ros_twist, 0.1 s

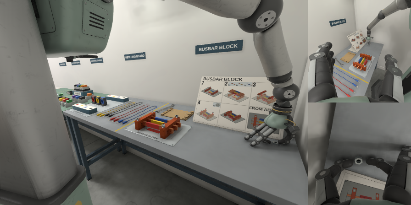R 349 -718 0, 1 0 -100, -13 99 0, 28, tips 0 -24 129, 23 100 131, 0 22 130, -23 103 129. L 389 190 448, 14 -98 -15, -98 -12 -14, 126, tips 0 76 145, 23 -74 147, 0 -74 147, -23 -74 147. Base. Camera -295 -374 387, 92 27 -29, 26 -96 -7

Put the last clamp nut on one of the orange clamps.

right_twist: {linear: {x: 0.000, y: 0.000, z: 0.000}, angular: {x: 0.00, y: 0.00, z: 0.00}}
right_gripper: {position: 0.029}
right_thumb: {thumb_x: 0.000, thumb_y: 0.000, thumb_z: 0.000}
right_index: {index_x: 0.000, index_y: -0.011, index_z: 0.007}
right_middle: {middle_x: 0.000, middle_y: 0.000, middle_z: 0.000}
right_ring: {ring_x: 0.000, ring_y: 0.000, ring_z: 0.000}
left_twist: {linear: {x: 0.000, y: 0.000, z: 0.000}, angular: {x: 0.00, y: 0.00, z: 0.00}}
left_gripper: {position: 0.126}
left_thumb: {thumb_x: 0.000, thumb_y: 0.000, thumb_z: 0.000}
left_index: {index_x: 0.000, index_y: 0.000, index_z: 0.000}
left_middle: {middle_x: 0.000, middle_y: 0.000, middle_z: 0.000}
left_ring: {ring_x: 0.000, ring_y: 0.000, ring_z: 0.000}
cmd_vel: {linear: {x: 0.000, y: 0.000}, angular: {z: 0.00}}
